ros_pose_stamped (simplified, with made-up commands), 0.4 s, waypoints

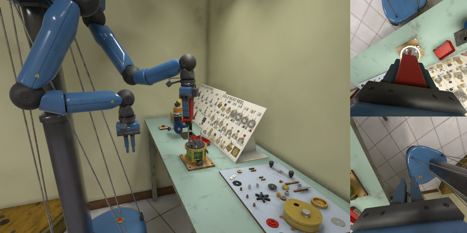R 188 -189 131, 0 0 -100, -100 4 0, 14. L 464 -158 260, 0 0 -100, 63 77 0, 46. Base. Camera 166 -1036 527, 25 92 -30, 96 -27 -3
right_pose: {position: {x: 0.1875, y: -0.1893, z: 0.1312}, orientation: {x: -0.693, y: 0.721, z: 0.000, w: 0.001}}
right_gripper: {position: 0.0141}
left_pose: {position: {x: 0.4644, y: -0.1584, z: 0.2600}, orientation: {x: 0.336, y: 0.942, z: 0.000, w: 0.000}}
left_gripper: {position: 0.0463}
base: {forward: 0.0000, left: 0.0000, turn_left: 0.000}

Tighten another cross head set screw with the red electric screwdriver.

right_pose: {position: {x: 0.1874, y: -0.1889, z: 0.1313}, orientation: {x: -0.693, y: 0.721, z: -0.001, w: 0.001}}
left_pose: {position: {x: 0.4583, y: -0.1660, z: 0.2606}, orientation: {x: 0.342, y: 0.940, z: 0.000, w: 0.000}}
left_gripper: {position: 0.0363}
base: {forward: 0.0000, left: 0.0002, turn_left: 0.000}
